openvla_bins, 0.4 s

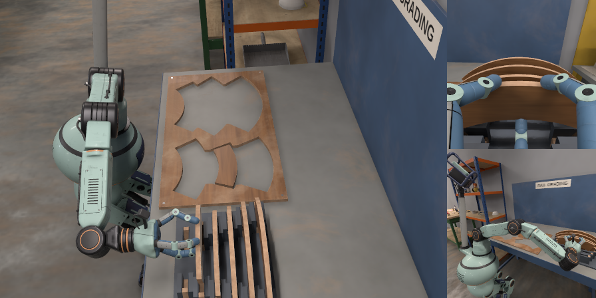R -71 217 1251, 100 -6 -1, 5 93 -36, 67, tips 0 -38 145, 31 19 146, -44 25 146. Base. Camera 1115, -5 -76 -65

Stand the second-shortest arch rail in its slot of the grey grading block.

129 134 133 131 130 129 93 128 128 128 128 128 128 128 128 128 128 128 128
